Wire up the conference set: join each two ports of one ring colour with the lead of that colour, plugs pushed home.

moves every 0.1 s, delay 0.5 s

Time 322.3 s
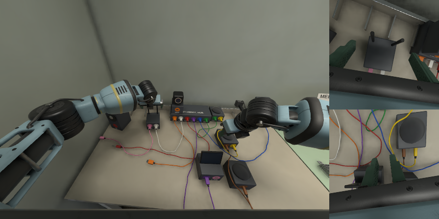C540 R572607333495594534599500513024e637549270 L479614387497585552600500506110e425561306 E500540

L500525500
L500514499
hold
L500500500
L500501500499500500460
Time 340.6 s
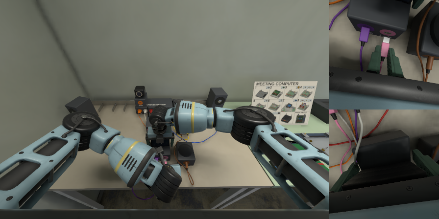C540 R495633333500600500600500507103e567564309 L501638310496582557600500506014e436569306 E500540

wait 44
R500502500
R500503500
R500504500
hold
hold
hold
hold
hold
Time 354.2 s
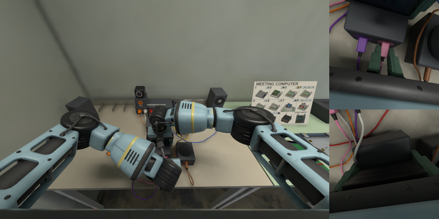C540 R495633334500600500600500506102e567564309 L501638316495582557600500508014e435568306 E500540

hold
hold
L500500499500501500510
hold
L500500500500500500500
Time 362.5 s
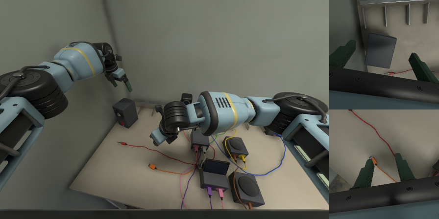C540 R488610326470591528567500574044e583553308 L437580396513596525588500453110e424537306 E500540

R450518519504486508500
R451519518504485508500
R453520517504486508500
R457521516503487507500
R471523511502491505500
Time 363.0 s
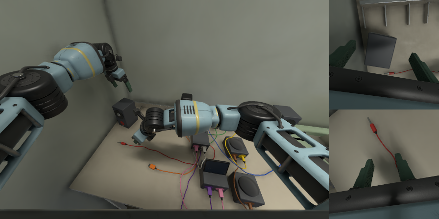C540 R461620336452584524545500589044e565562309 L438580396513596525588500453110e423536306 E500540

R486523505501496503500
R496515502
R499505501
hold
hold
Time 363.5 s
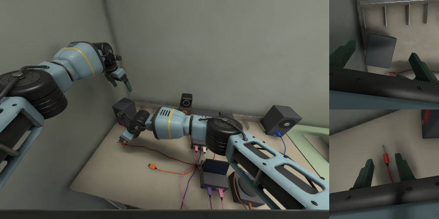C540 R441630343439578516525500597044e544574303 L438580396513596525588500453110e424536306 E500540

hold
hold
R500510500500500500483
R500519499
R500522498
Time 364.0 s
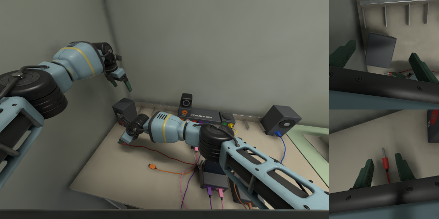C540 R440634343438577515524500597044e542576302 L437580396513596525588500453110e423536306 E500540

R500519499
R500516500
R500514499
hold
R500503500
hold
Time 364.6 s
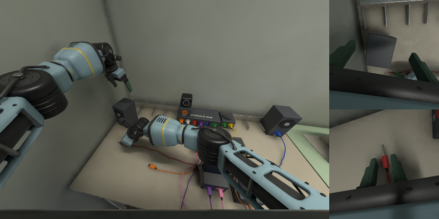C540 R440642343438577515524500597027e540581299 L438580396513596525588500453110e423536306 E500540

R500501500500500500473
hold
hold
hold
hold
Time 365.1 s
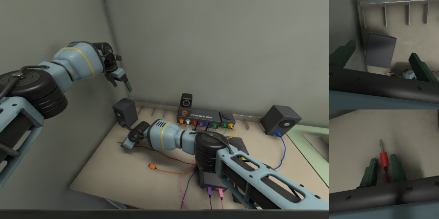C540 R439646343438577516524500597027e538582298 L437580396513596525588500453110e423537306 E500540

hold
hold
hold
R500490501
R501478501500501500500
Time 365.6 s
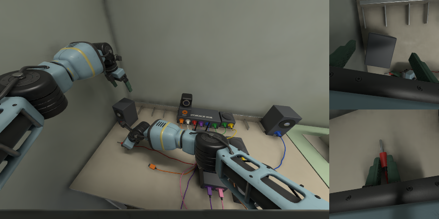C540 R439646343437577515524500597013e539582298 L438580396513596525588500453110e423537306 E500540

R504473502500505500500
R508477502500510500500
R512486503500514500500
R515496504500517500500
R516501505500518500500
R516501505500519500500e509498502 L500502500
R516500504499519500500 L500513500
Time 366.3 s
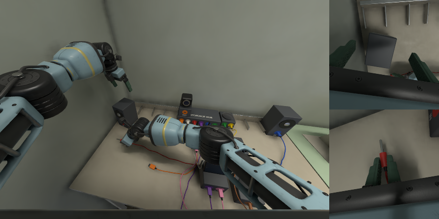C540 R442635344440576522534500594013e544577302 L437580396513596525588500453110e423536306 E500540

R516500504499519500500 L500528501500499500500
R517502504500519500500 L499542502
R517501505500519500500 L500546502500499500500
R517501504500519500500 L500543501
R517501503500519500500 L500539501
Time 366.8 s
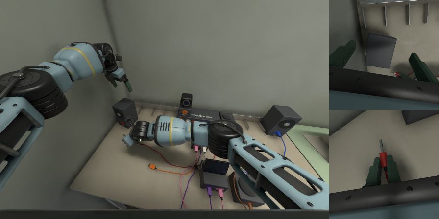C540 R450635346449576539561500579013e550575305 L438582396513596525588500453110e423537306 E500540

R517500503500518500500 L499537500
R517501503500518500500 L500536500
R517501503500519500500 L500533500
R516501503500518500500 L500527500500500500460
R514501502500515499500e496499500 L500515500500500500460
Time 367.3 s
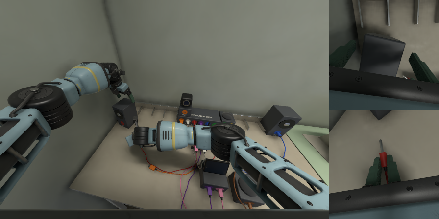C540 R459636348466576554585500553013e552579303 L437604397512596525589500455110e423549307 E500540

R510501501500511499500e496494502 L500505500500500500460
R506500501e498494502 L500500500500500500460
R502500501500502500500 L500500500500500500490
L500500500500500500490
L500500500500500500490
